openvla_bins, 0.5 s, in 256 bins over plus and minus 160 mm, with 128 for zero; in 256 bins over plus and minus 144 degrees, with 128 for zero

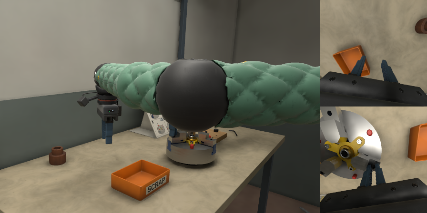R 54 107 1084, -4 98 20, -51 16 -85, 11. L -181 106 903, -5 98 21, -41 -21 89, 46. Base. Camera 451, 5 -98 -21

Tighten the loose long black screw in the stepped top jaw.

128 128 128 128 136 130 1 128 128 128 128 128 128 106 128 128 128
